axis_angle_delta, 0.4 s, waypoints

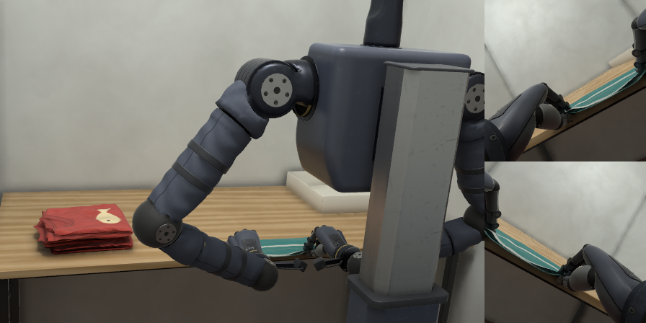R 352 -48 12, 77 10 -64, 64 0 77, 1, tips 15 37 126, 22 52 126, 4 54 127, -13 51 123, -28 49 110. L 353 135 11, 76 -11 -64, -64 0 -77, 1, tips 15 -39 126, 22 -55 127, 4 -55 127, -13 -52 123, -28 -49 109. Base. Camera -965 629 610, 91 -32 -24, -32 -95 7

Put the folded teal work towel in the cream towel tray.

right position: 0.0 0.0 0.2; rotation: 0.22 0.97 -0.07 0.4; gripper: 0.0; thumb: 0.2 2.2 -0.8; index: -0.1 -0.9 -0.3; middle: 0.1 -0.7 -0.3; ring: 0.1 -0.4 -0.2; little: 0.0 0.0 0.0
left position: 0.0 0.0 0.2; rotation: -0.19 0.98 -0.04 0.4; thumb: 0.2 -1.9 -0.7; index: -0.2 1.1 -0.4; middle: 0.1 0.7 -0.3; ring: 0.0 0.4 -0.1; little: 0.0 0.0 0.0
base: 0.0 0.0 0.0
